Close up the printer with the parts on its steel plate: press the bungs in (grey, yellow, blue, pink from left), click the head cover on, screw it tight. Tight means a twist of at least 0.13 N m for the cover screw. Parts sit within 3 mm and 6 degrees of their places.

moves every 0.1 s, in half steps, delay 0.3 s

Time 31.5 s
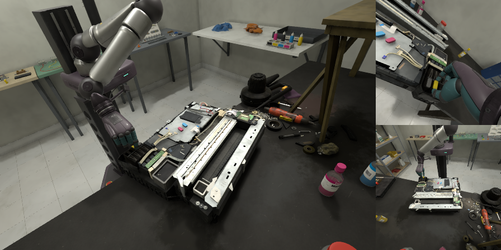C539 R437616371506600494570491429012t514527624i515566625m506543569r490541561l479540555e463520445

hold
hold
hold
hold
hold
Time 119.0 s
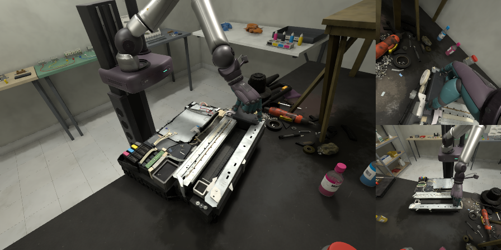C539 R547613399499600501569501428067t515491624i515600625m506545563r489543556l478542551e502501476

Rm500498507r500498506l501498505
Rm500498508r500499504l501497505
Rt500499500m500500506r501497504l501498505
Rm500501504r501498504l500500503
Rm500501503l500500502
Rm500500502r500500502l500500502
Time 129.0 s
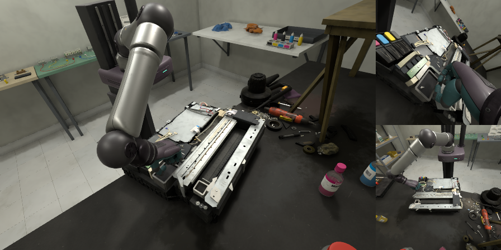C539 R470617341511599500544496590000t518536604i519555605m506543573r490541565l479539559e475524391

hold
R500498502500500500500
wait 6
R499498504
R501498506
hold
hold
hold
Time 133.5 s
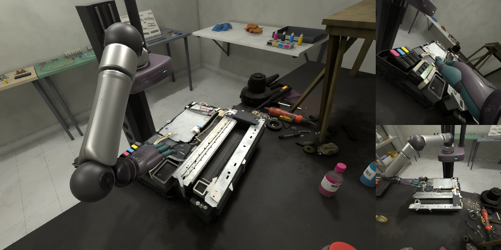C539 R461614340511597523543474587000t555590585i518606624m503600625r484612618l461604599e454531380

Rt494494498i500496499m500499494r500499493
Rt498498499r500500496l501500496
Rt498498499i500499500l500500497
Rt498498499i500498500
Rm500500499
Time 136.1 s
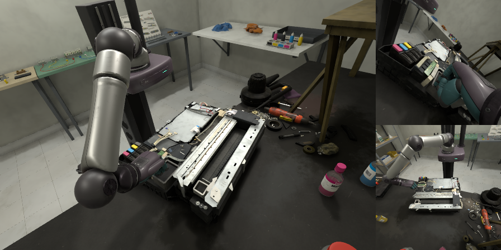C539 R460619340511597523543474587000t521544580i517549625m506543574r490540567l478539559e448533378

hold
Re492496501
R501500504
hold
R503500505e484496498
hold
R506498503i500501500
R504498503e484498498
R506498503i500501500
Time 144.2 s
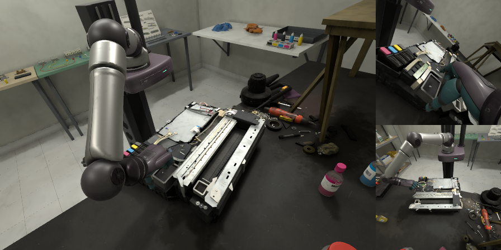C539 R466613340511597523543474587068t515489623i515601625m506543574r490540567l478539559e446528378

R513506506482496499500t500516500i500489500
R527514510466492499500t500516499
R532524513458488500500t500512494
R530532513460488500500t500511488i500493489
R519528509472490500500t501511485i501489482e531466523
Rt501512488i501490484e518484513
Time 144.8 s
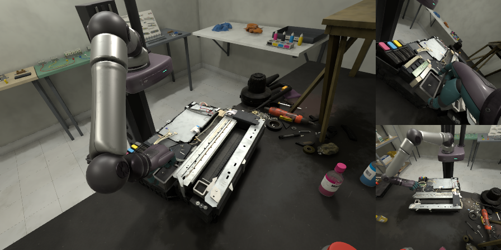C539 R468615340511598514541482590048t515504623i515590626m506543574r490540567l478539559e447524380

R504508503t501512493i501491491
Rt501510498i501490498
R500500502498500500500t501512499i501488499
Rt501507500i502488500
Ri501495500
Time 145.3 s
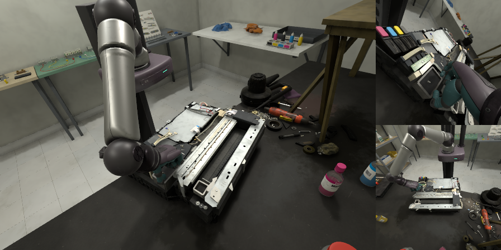C539 R472619340511599500536496593020t517523607i516573608m506543574r490540567l478539559e452516384

Rt500502500i500495500
Rt500498500i500497499r500500499
Rt500496500i500498500
Rt500502500i500498500
Rt500504499i500498499
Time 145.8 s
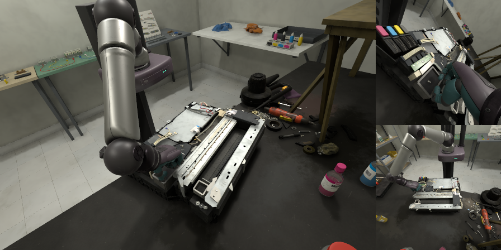C539 R472619341511599499536497593007t517531607i518562608m506543574r490540566l479539559e452516384

Rt501513494i502489494m500500498r500500498l500500498
Rt500502499i500499499m500501500r500500501l501500500
Rt501506498i501494498m500500499r500500499l501500499
Rt500496503i499506504m500500501r500500501l500500501
Rm500500501l500500501
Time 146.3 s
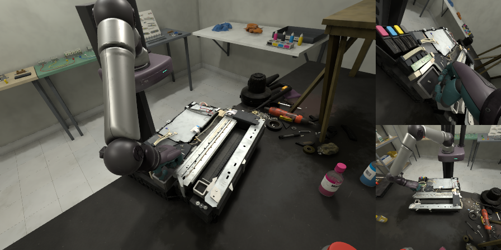C539 R472619340511599499536497593000t518537603i519555604m506543573r490540565l478539558e452516384

Ri499505502
R497500504t499496501i499503500
R489504506
R480508509t500498500
R478512511i500501500
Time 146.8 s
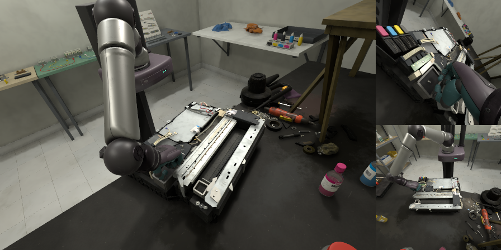C539 R472619340511599499536497593003t518534606i518560608m506544574r490540566l479539559e452516384

R480514509
hold
R493506505
hold
hold
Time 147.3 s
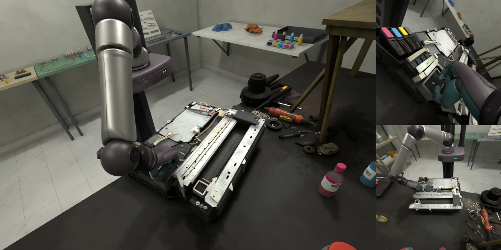C539 R469621342511599499536497593006t518531606i518562608m506544574r490540566l479539560e451516384

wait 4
R500504502
R500508502
R500514502
R500514502
R500512502
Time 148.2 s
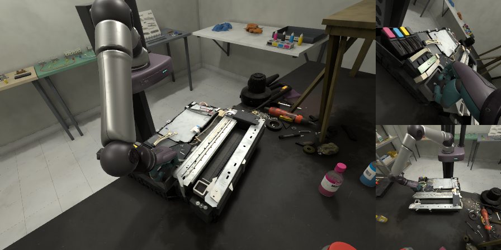C539 R468622342511599499536497593006t518531606i518562608m506544574r490540566l479539560e450516384

hold
hold
R499506504
hold
Rt500499502
hold
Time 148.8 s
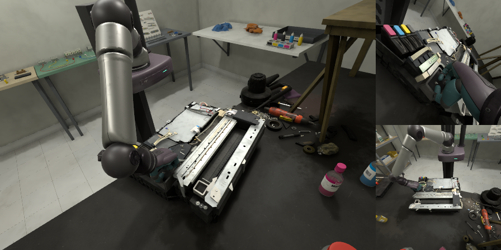C539 R468623342511599498536497593006t518532605i518562608m506544574r490540566l479539560e451517383

hold
Rt500499502
hold
Rt500498502
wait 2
R499502504t500501500i500499500
R501500504t501504498i501496498m500500498r500500498l500500499
R501498506t501507497i501494497m500500497r500500497l501500497
R501498506t501508497i501493497m500500497
R501498506t499497502i499502502m500500502r500500502l500500501
Rt499495503m500500502r500500502l500500502
R499502504
R500502502m500500501r500500501
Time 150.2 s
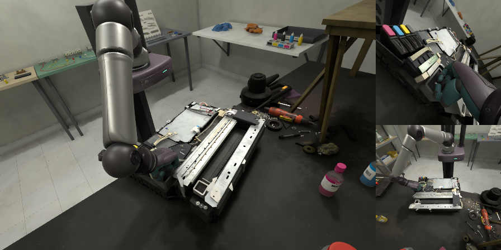C539 R468623342511599499536497593000t518538604i519557605m506544571r490540563l479539557e451517383

R500504502
hold
hold
Rt501499500
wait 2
R498502502502500500500
R497500504
R495500503
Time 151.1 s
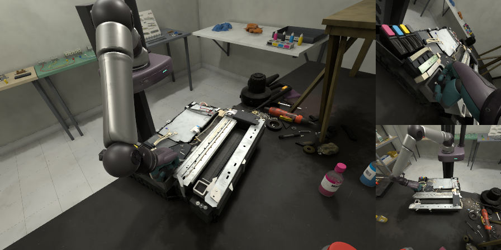C539 R469624342511599499536497593004t517533606i518561608m506544574r490540566l479539559e451517383

Rt501498501
R495502503
R496504501
R496506501
Rt501499501
hold
R498506502
Rt501498502
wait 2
R497504504t502498502
R497502504
hold
R499502506
hold
R499504506
Rt502499500
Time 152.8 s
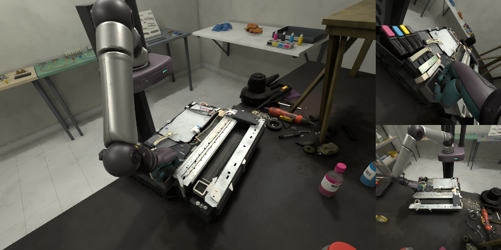C539 R469623343511599499536497593005t517532607i518561608m506544574r490540566l479539559e451517383

R497506506
hold
R497506504t501500500
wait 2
Rt501505500i501495500
Rt500505500
Ri501495500
Rt500503500i500495500
Ri500495500
hold
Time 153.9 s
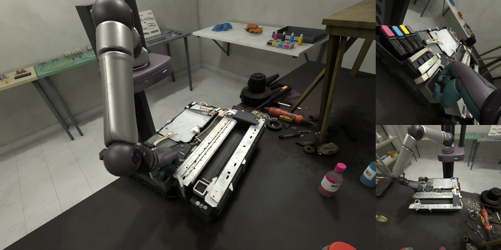C539 R469624343511599499536497593001t517535607i519558608m506544574r490540566l479539559e451517383

Rt500503500
Rt500504500
Rt500504500i500499500
Rt501501499i500499499
Rt501503498i501496498m500500498r500501498l500500499
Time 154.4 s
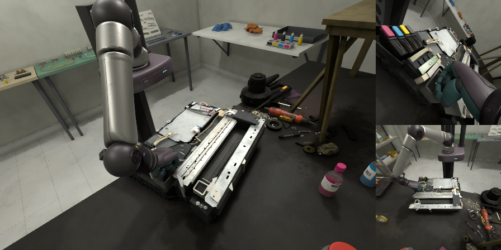C539 R468624343511599499536497593000t517537607i519552608m506544574r490540566l479539559e451517383

Rm500500497r500500497l501500497
Rm500500497
Rt501504498m500500497r500500497
Rm500500497r500500497l500500498
hold
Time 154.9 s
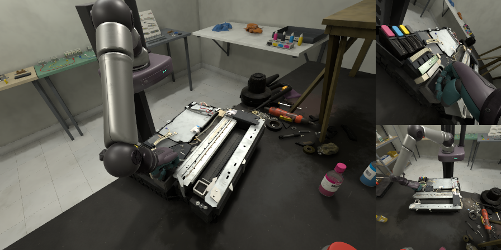C539 R469624343511599499536497593000t517538607i520551608m507544572r490540564l479539557e451517383

Rm500500497r500500497l500500498
hold
Rm500500497r500501498l500501498
hold
R497498504
R497492504m500501499r499501499l500501499
R500484502
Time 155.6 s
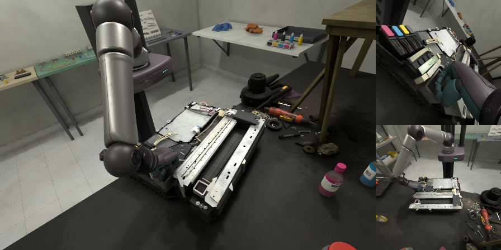C539 R469624343511599499536497593000t517538606i520551608m507544566r490540559l479540553e451517383

R500478502
R500472502
R500470502
R500476502
hold
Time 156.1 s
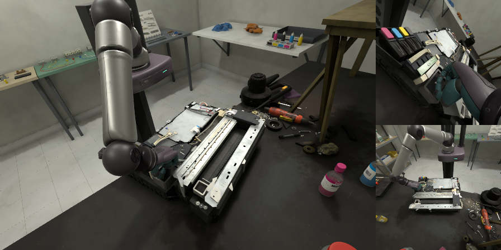C539 R469622343511599500536496593000t517538607i520551608m507545565r490541558l478541552e450516384

hold
R500496502
hold
hold
R504470513
R510446528500498500500e512454528
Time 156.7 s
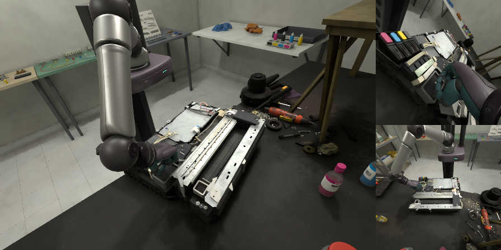C539 R469619343511599500536496593000t517538607i520551608m507545565r490541558l478541552e450514385

R521448562502492502500e524438542
R532472596501488504500e535436548
R543498620503484507500e541442551
R545510630503484507500e543448551
R547516634503482507500
R546516636501482506500
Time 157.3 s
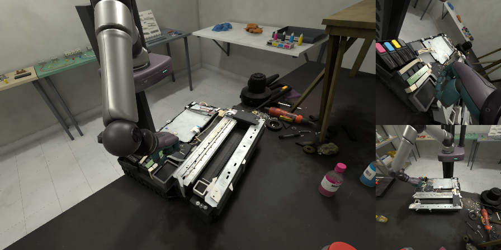C539 R472612352510600500533496594000t517538607i520551608m507545565r490541558l478541552e454503392

R546518636501482506500
R546518636501484506500
R547518634503484507500e543474549
R545518632503484507500
R539524615501486506500
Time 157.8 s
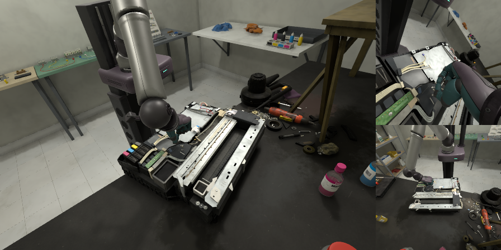C539 R480615375506600502523497597000t517538607i520551608m507545565r490541558l478541552e460496400

R531530592501488504500
R517532559
R507532531e510518487
R502524512e502514486
Re500510488
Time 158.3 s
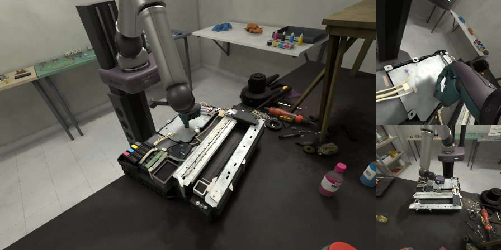C539 R488619399501600503513497599000t517538607i520551608m507545565r490541558l478541552e468493408

hold
hold
hold
hold
hold
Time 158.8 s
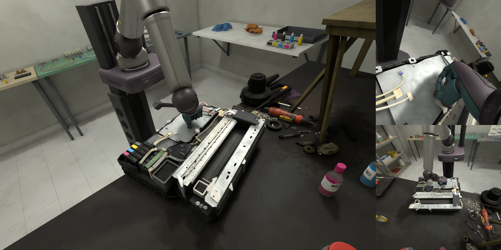C539 R489624402501600504512496599000t517538607i520551608m507545565r490541558l478541552e469495406

hold
R498500500
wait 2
Rt500502499i500498499
Rt500499500i500499500
Rt500498500i500502500
Rt500495500i500505500
Rt500492501i499510500m500499502r500500502l500500502
Rt501491501m500499505r500500503
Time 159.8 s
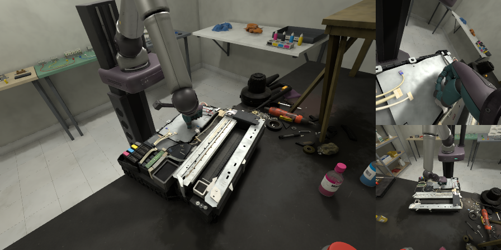C539 R489624402501600504512496599000t517538607i519551608m507545565r490541558l478541552e469495406

Rt501493500m500499507r500500504l501497503
Rt500495500i499502500m500500506r500500504l501498503
Rt500497500m500500504r500501503l501499503
Rm500500503r500500502
Rr500500502l500500502
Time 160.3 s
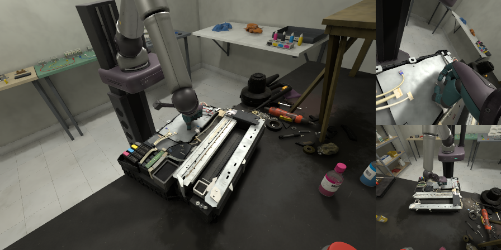C539 R489624402501600504512496599008t518529606i518561608m507543571r490541561l478539555e469495406

Rt500502501r500499503l500500502
Rt500504500r500499502l500500502
Rt500504500
Rt500501499i501497499m500500499
Rt500502499i501496498m500500497r500500497l501501498
R498494500t500502499
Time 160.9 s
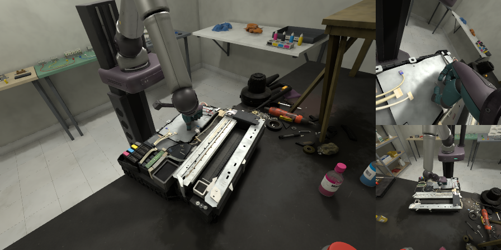C539 R489624402501600504512496599007t518530606i518562608m507543574r490541566l478539559e469495406

R498474500i500498499m500500497r500500497l501500497
R498454500500506500500t500500501i499503502m500500502r500500502l500500501
R496450501500528502500r500500502
R494460501501552504500l500500502
R494476501501568506500i500501500r500500501
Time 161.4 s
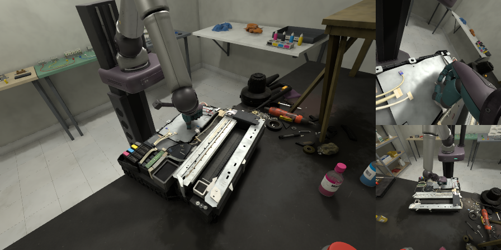C539 R489621402501600504512496599003t518533605i519558606m507543571r490540563l479539557e468493407

R494488501501556504500
Rl500500501
hold
hold
hold
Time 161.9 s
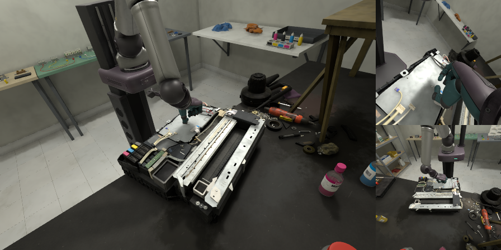C539 R488616402499600504543496590005t518533606i518561608m507543574r490540566l479539559e462488409

hold
R496500501502524502500
R496500501502548502500
R494500501503572505500
R492498501503584505500
R492498499505590505500e462480509
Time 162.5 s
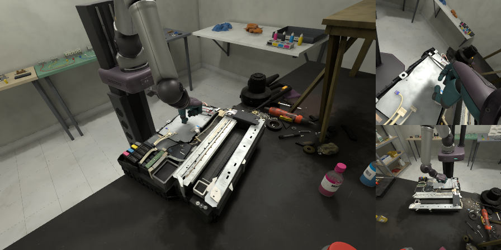C539 R488616402499600505549496587005t518533606i518561608m507543574r490540566l478539560e461487409

R490498499506592503500e462480509
R490500499506594503500
R490500500506594503500
R490500500506594501500
R490498502506592501500
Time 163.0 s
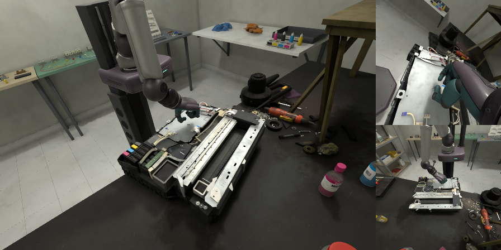C539 R488616402499600508585496553005t518533606i518561608m507543574r490540566l478539560e455484410

R490500500508592499500
R490498502508592499500
R490500502508594499500
R490500502506594499500e543492527
R488500502506594499500e579496540
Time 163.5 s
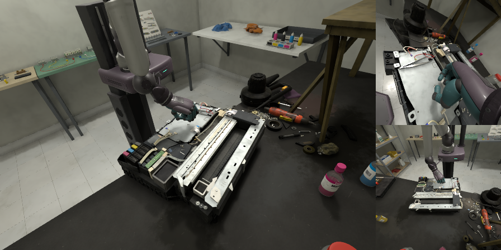C539 R486616402505599512599496488005t518533606i518561608m507543574r490540566l478539560e447481412

R488500500505590497500e603500552
R488500498503576496500e597504553
R490500499500558498500e578506546
R492498499498542498500e559504537
R494498499500534498500e550504534
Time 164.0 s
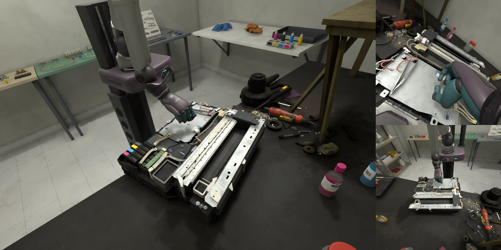C539 R485617403514598511575497433005t518533606i518561608m507543574r490540566l478539560e459480418

R494500501500532498500e559508541
R494502501500530498500e593518569
R495502503502530500500e626534606
R496500501500530500500e647552639
R498498500500532498500e647568664
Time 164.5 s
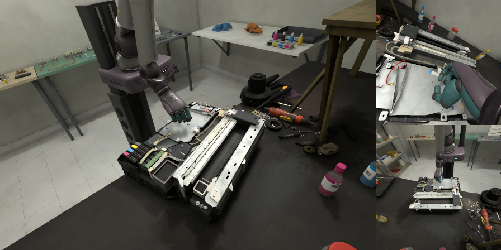C539 R484617402518598507553497415005t518533606i518561608m507543574r490540566l478539560e471481426

R498496500498532498500e630580671
R500494500498532498500e606586672
R498494500498534498500e582588668
R496496499499544496500e565602686
R496498501499558494500e540600694
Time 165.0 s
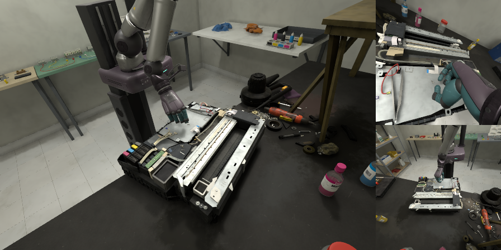C539 R484617403520598505534498406005t518533606i518561608m507543574r490540566l478539560e496493454

R496502501497566493500e515592682
R496510501497566493500e500576648
R496514499497552495500e495554598
hold
hold
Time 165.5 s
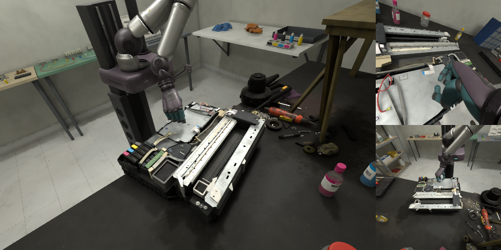C539 R483617403522597498502497400005t518533606i518561608m507543574r490540566l478539560e504510487

hold
hold
hold
R498500500
hold
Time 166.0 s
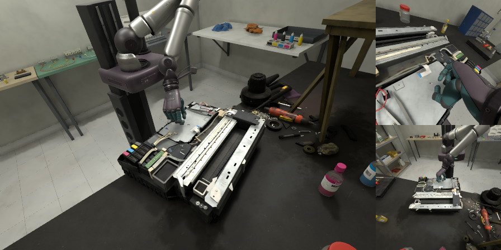C539 R483619403523597493484496401005t518533606i518561608m507543574r490540566l478539560e504514494

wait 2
R500504498500496500500
R504506499500492500500e507524505
R507508497500490498500e513536510
R509508497500488498500e512542512
R509510497500486498500e514544512
R509510497500486500500e511546510
R509512497500486500500e512548512
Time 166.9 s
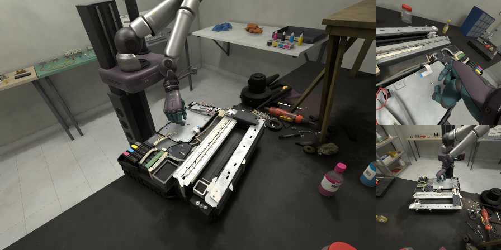C539 R484620402523597493487496401005t518533606i518561608m507543574r490540566l478539560e505518495

R507512497500488500500e510550512
R505516497e510554516
R502520498e506556513
R500516498e504540511
R498510500500498500500e503526509
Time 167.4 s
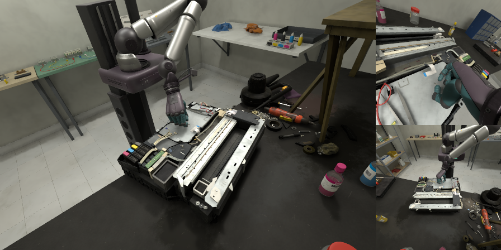C539 R486622402524597496496496400005t518533606i518561608m507543574r490540566l478539560e508528497

hold
hold
Rt499500501
hold
Rt499504501i500495500
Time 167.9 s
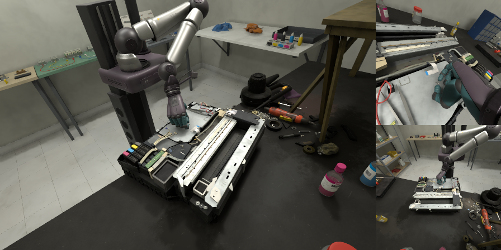C539 R487624402524597496498496400004t518533606i518561608m507543574r490540566l478539560e508532498

hold
hold
Ri501495500
Rt500501501i501495500
Ri501495500
Rt500499501i499500500
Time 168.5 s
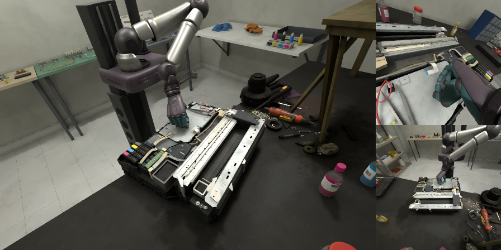C539 R487624402524597496498496400000t518537606i518557608m507543574r490540566l478539560e508533498

Rt500499500i500499499r500500499l501500499
Rm500500498r500500498l501500498
Rt499501500i500497499m500500497r500500497l500500497
Rr500500497
hold
Rt500501500m500500498l500500499
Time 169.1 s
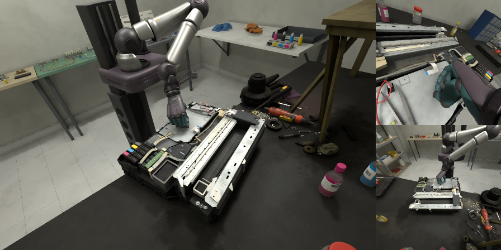C539 R486624402524597496498496400000t518537605i519553608m507543573r490540565l479539558e508533498

hold
hold
R498496500e497500504
R498490500e495498509
R498482500e492496513
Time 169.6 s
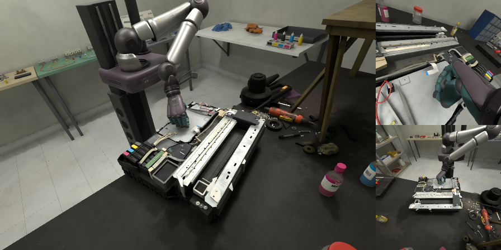C539 R487624402524597496498496400000t518537606i519552608m507543570r490540562l478539556e508533498

R498476500e490490515
R498470500e488478510
R498468500e487468506
R498474500e489470504
hold
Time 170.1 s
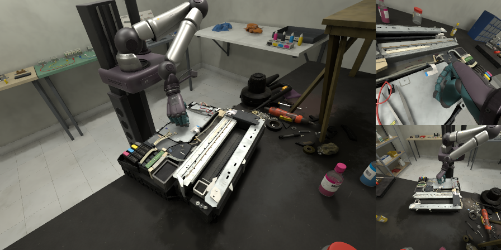C539 R487622402524597496498496400000t518536606i519552608m507543569r490540562l478539556e507531500

hold
hold
hold
R507466497501492504500
R519438495502482512500
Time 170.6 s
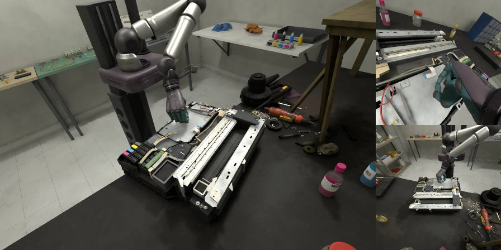C539 R487618402524597496498496400000t518536606i519552608m507543569r490540562l478539556e506528500

R540430490504466525500
R557444486503450535500
R569462484500440542500
R575472483497432546500
R577476485493430547500
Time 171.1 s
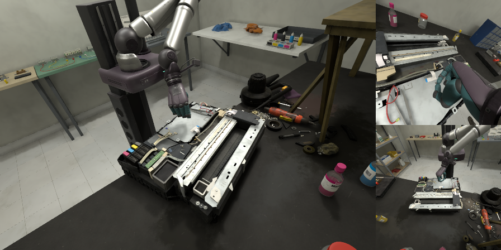C539 R491610401515599501512499401000t518536606i519552608m507543569r490540562l478539556e501512498

R577478485487430547500
R577480487483428546500
R576482489479428545500
R576482491475426543500
R576484493472426540500
